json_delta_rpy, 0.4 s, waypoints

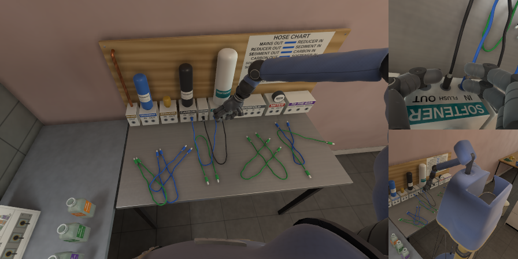R 796 -291 108, 11 31 -95, -19 94 28, 32, tips 0 -28 159, 15 26 160, -15 26 160. Base. Head -9 51. Camera 134 -20 883, 62 -9 -78, -16 -99 0

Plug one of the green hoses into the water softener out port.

{"arm": {"position": {"x": -36.1, "y": 50.0, "z": 24.2}, "rotation": {"roll": 0.0, "pitch": -0.1, "yaw": 0.1}, "grip": 0.39, "thumb": {"thumb_x": 0.0, "thumb_y": -13.1, "thumb_z": 8.5}, "index": {"index_x": 0.0, "index_y": 14.0, "index_z": 8.2}, "middle": {"middle_x": 0.0, "middle_y": 14.0, "middle_z": 8.2}}, "base": {"forward": 0.1, "left": 0.0, "turn_left": 0.0}, "head": {"pan": 0.1, "tilt": 0.0}}
